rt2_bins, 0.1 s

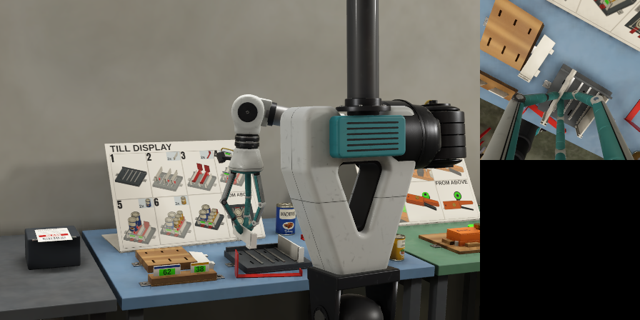R 532 -59 904, 1 1 -100, -9 -100 -1, 0, tips 0 -8 198, 4 4 199, -4 4 199. Base. Camera -892 672 1298, 89 -44 -14, -45 -89 2

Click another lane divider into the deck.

0 124 117 125 128 128 128 235 128 128 128 128 128 128 128 128 128 128 128 128
